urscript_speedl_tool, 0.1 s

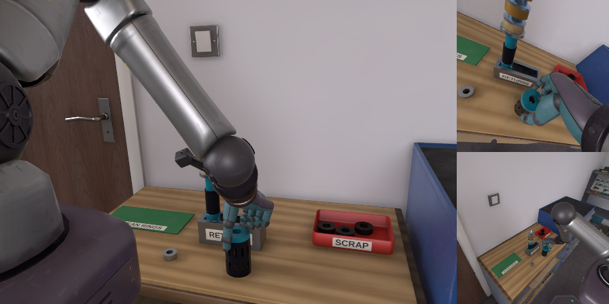R 0 372 641, -18 98 11, 50 -1 87, 42, tips 15 8 125, 15 86 125, 6 43 74, -10 40 66, -21 39 60. Base. Camera 466, -1 30 95, 100 5 0

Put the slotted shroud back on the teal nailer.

speedl(in_tool([0.000, 0.000, 0.000, 0.00, 0.00, 0.00]), a=5)
rq_move(143)
set_thumb([0.000, 0.000, 0.000])
set_index([0.000, 0.000, 0.000])
set_middle([0.000, 0.000, 0.000])
set_ring([0.000, 0.000, 0.000])
set_little([0.000, 0.000, 0.000])
set_base([0.000, 0.000, 0.00])
